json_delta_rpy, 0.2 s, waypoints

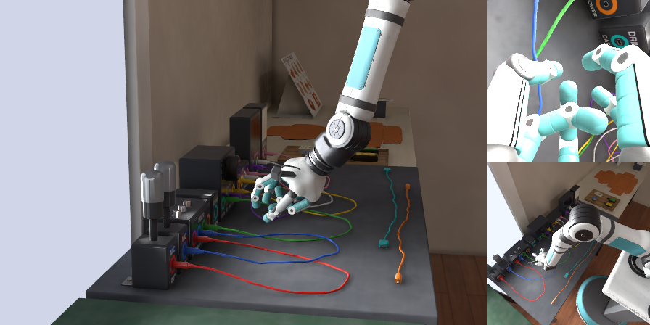R 643 178 70, 64 -22 -74, -10 -97 20, 30, tips 0 -24 147, 35 -12 146, 21 29 146, 5 -7 131, 20 7 93. Base. Camera 407 1730 519, 18 -96 -21, -98 -19 0

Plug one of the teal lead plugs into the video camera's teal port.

{"arm": {"position": {"x": -19.4, "y": -51.0, "z": 0.9}, "rotation": {"roll": 0.0, "pitch": 0.4, "yaw": -5.5}, "index": {"index_x": 0.1, "index_y": 0.1, "index_z": -0.1}, "middle": {"middle_x": 0.1, "middle_y": 0.0, "middle_z": -0.1}, "ring": {"ring_x": 0.4, "ring_y": -0.6, "ring_z": -0.3}, "little": {"little_x": 0.4, "little_y": 0.1, "little_z": 0.5}}}
